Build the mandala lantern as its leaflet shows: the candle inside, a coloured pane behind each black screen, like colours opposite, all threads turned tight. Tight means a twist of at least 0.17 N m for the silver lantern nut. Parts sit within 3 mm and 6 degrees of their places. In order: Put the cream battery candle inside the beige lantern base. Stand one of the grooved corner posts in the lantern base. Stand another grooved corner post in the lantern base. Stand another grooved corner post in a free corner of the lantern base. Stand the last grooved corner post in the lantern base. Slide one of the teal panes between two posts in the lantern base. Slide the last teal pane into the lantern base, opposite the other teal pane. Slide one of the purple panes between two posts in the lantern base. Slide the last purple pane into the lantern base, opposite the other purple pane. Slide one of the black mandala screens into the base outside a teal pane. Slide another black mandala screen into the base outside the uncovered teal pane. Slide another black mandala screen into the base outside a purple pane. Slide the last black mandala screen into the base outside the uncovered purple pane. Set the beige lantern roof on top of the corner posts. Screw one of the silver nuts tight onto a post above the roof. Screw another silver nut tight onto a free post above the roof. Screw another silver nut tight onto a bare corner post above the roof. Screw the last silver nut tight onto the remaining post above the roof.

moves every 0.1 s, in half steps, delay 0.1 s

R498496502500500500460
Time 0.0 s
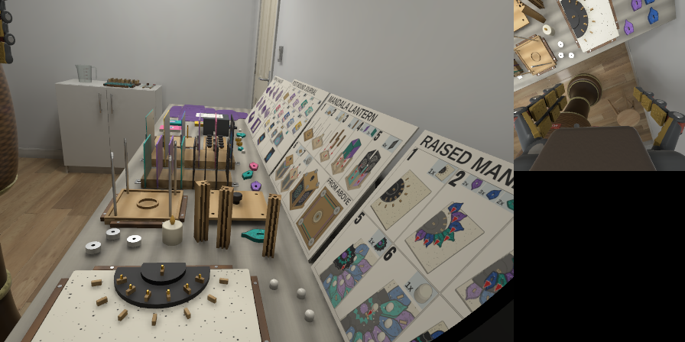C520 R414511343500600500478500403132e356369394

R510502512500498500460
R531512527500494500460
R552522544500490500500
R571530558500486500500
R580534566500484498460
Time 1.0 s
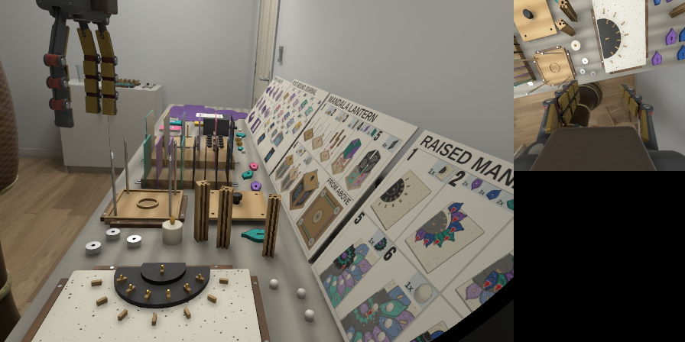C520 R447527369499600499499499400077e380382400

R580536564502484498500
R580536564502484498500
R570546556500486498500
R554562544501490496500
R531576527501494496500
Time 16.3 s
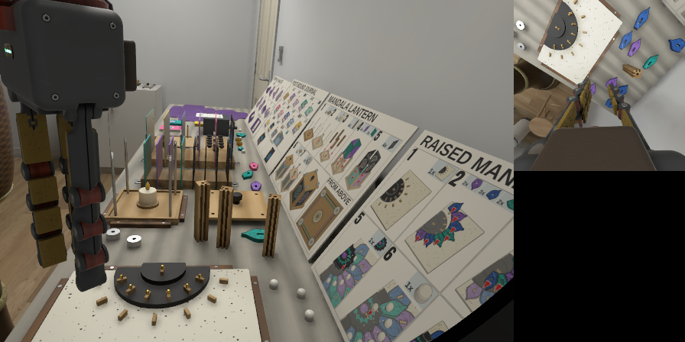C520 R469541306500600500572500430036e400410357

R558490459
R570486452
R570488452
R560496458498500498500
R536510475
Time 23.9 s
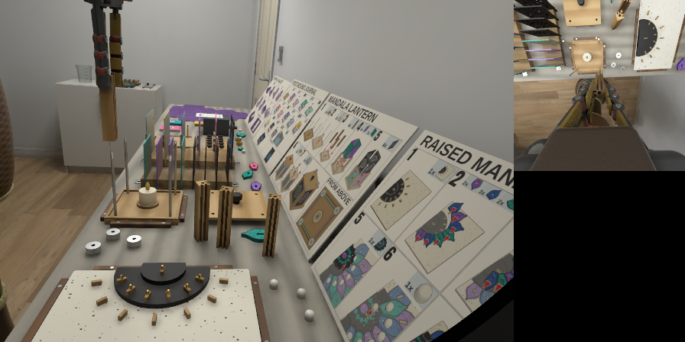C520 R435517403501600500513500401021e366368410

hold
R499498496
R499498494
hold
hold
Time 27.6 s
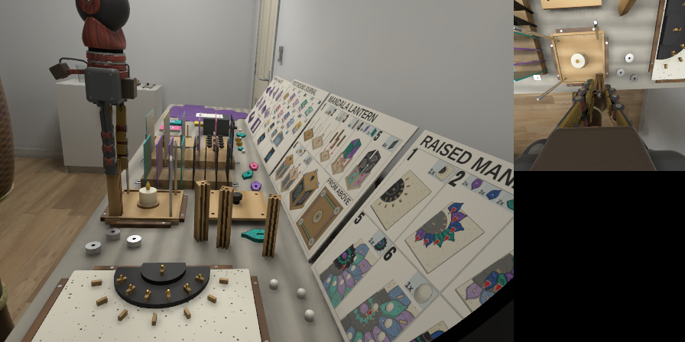C520 R436557402500600500513500401021e395392406

hold
R496496499
hold
hold
hold
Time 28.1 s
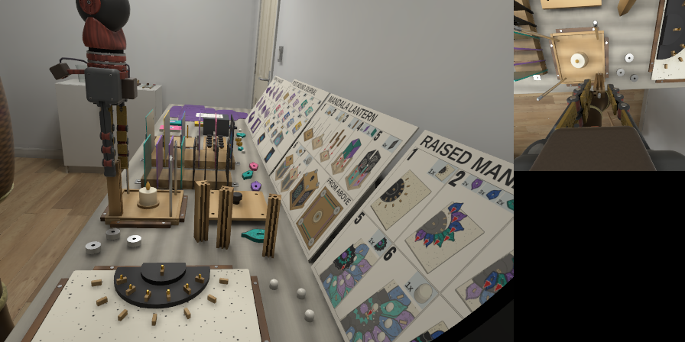C520 R436557402500600500513500401034e394392406

R498472498
R498444498
R500422498500496500500
R503418497500490500500
R524432491500468500500
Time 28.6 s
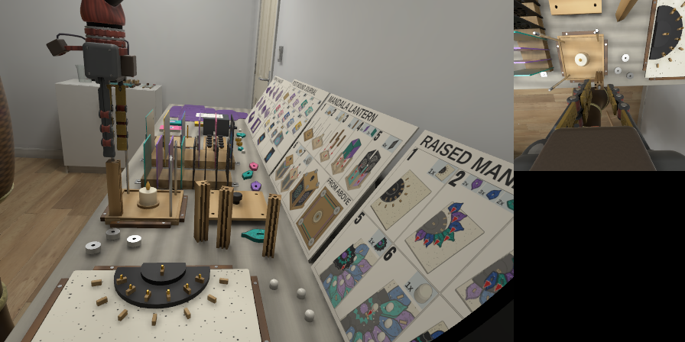C520 R437543402501600500517500401034e385382407

R544458487500444502500
R559482484500432502500
R561494484502430500500
R557496484502430500500
R553496483500428498500
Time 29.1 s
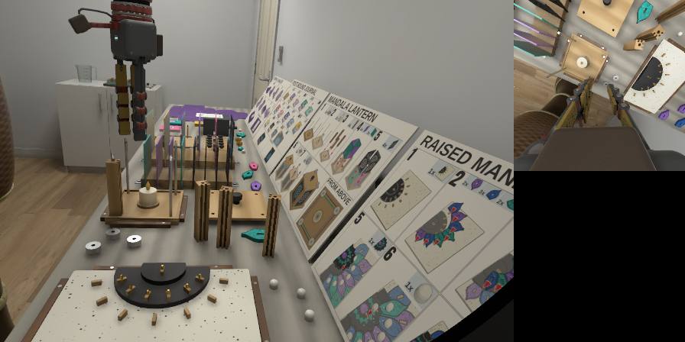C520 R452538398499600501570501428034e390384406

R552494485500428498500
R554496485500428498500
R557498484500428498500
R557498484500430498500
R557496484500430498500
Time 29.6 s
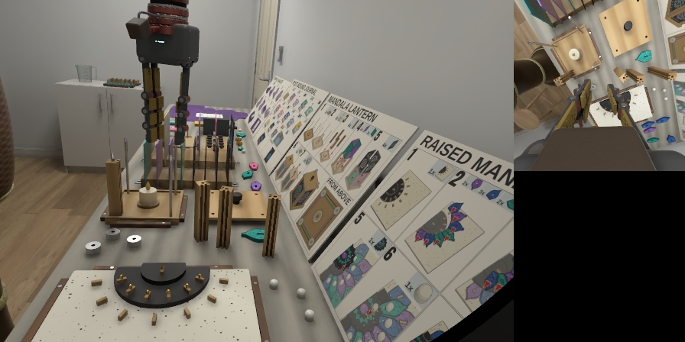C520 R468538394499600501599501489034e398390404

R555496483498428498500
R552498485498432498500
R546506487500440498500
R531518490500460498500
R513526495500482498500
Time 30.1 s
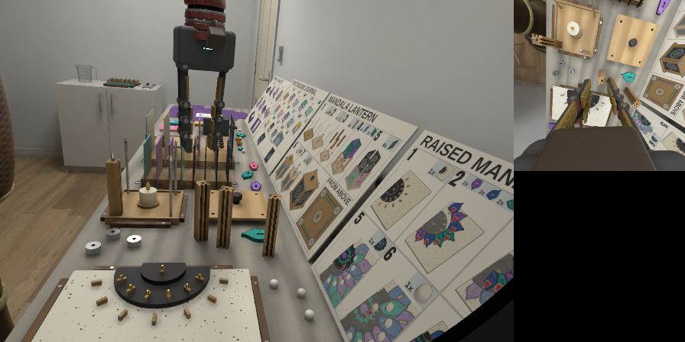C520 R482540391500600500590500544034e406397402

R500518498500494498500
hold
hold
hold
hold
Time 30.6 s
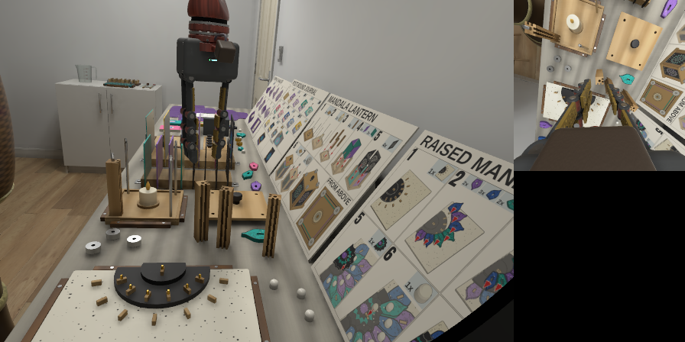C520 R482542391500600500588500547034e407399402

R498516500
R496534501
R496542501
R498540500500502500500
R496540499
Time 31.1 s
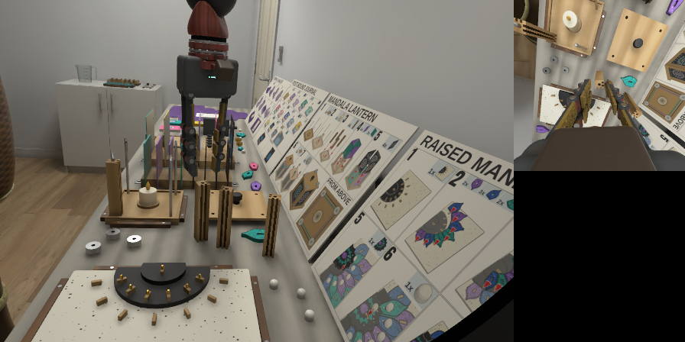C520 R482551391500600500589500546034e411405401

R496540499
R497532497
R496526499
R498512500
hold
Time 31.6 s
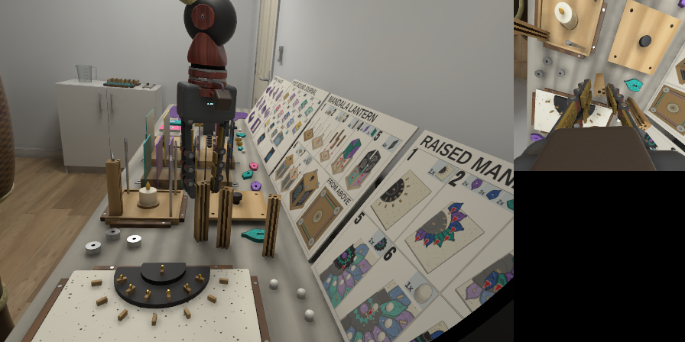C520 R482560391500600500589500546034e414410401

hold
R497496497500500500476
hold
hold
hold
hold
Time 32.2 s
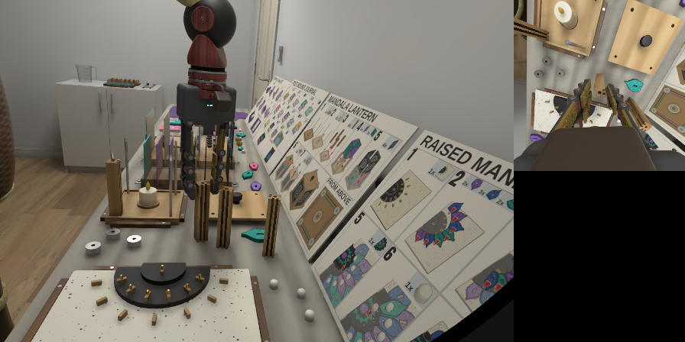C520 R482560391500600500589500546033e414410401

hold
hold
hold
hold
hold
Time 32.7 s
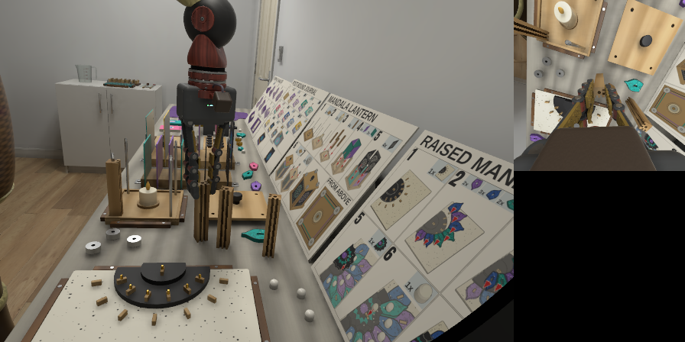C520 R482560391500600500589500546021e414410401

hold
hold
R498472500
R498446500
R498424498
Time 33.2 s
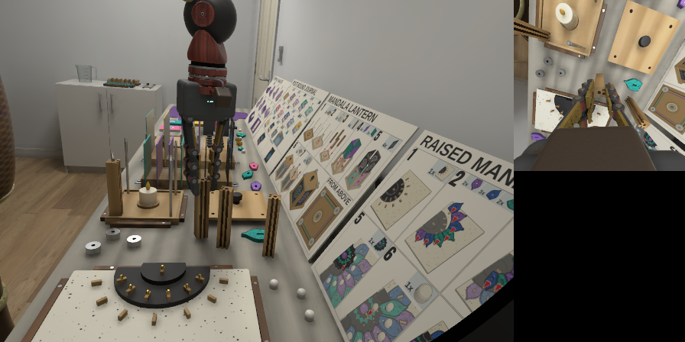C520 R482555391500600500589500546021e412407401

R494416499
R498408498
R498410498
R498410498
R496410499
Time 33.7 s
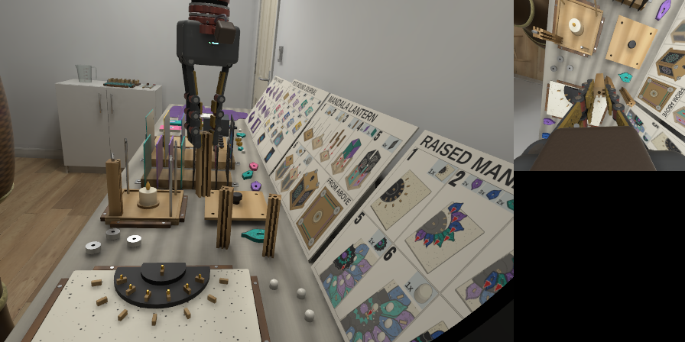C520 R482532391500600500589500546021e402393403

R491410504
R481416512500502500500
R454442531500508500500
R430468550500514500500
R418490560500516500500
